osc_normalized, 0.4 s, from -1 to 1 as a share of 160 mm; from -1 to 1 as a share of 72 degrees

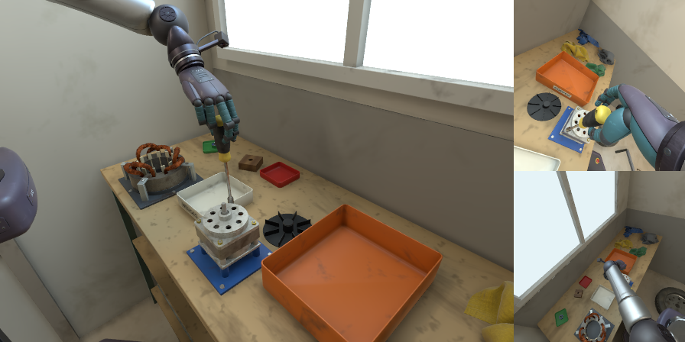R 504 -160 1120, 2 -6 -100, -1 -100 6, 45, tips 15 16 124, 24 76 126, 6 76 125, -10 40 66, -22 39 59. Base. Camera 221 -652 1360, 51 69 -51, 78 -62 -5

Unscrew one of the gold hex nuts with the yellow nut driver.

[0.017, 0.007, 0.016, 0.033, 0.011, 0.000, 0.09, 0.004, 0.006, 0.001, 0.000, 0.000, 0.000, 0.000, 0.000, 0.000, 0.000, 0.000, 0.000, 0.000, 0.000, 0.000, 0.000, 0.000, 0.000]
